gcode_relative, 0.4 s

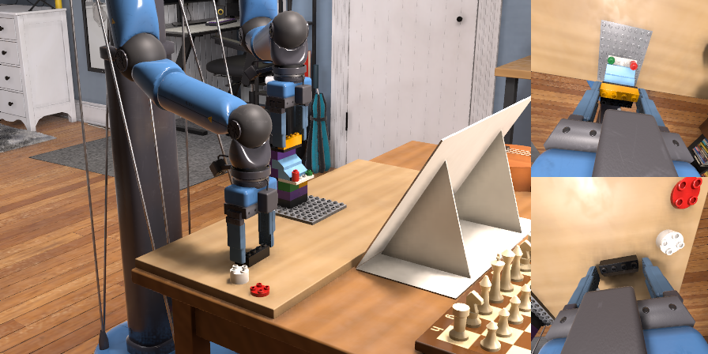R 436 -263 43, 0 0 -100, 5 -100 0, 76. L 325 1 171, 0 0 -100, -1 -100 0, 63. Base. Camera 1198 -1174 561, -59 74 -31, 78 62 -1

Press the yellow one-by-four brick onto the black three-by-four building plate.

T1 G91 G1 X0.3 Y0.4 Z-5.0
T2 G91 G1 X0.0 Y0.0 Z0.0 A0.0 B0.0 C0.0 S53.1
